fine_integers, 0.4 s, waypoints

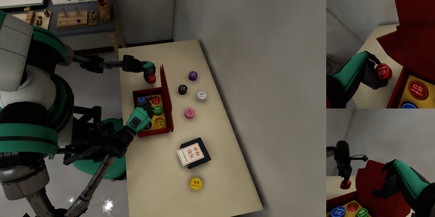R 445 -61 240, 43 71 -56, 59 24 77, 45, tips 15 6 125, 15 88 126, 7 43 74, -10 40 66, -21 39 59. L 498 181 115, 12 -9 -99, -64 -77 0, 33, tips 15 -14 124, 15 -79 125, 6 -45 63, -10 -42 56, -22 -42 51. Base. Camera 455 -387 854, 9 43 -90, 98 -19 1
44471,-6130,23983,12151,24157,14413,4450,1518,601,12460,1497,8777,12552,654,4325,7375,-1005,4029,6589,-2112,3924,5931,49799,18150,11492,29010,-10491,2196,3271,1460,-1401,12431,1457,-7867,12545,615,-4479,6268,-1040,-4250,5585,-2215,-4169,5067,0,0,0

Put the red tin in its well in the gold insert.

58536,-9244,32950,9092,24517,11202,4481,1521,575,12458,1500,8794,12552,655,4374,7339,-1010,4032,6573,-2091,3863,5945,48833,8498,9598,29171,-9931,2247,1730,1520,-2950,12238,1605,-6358,12351,615,-4481,6260,-1061,-4272,5569,-2181,-4166,5055,-7,14,-3
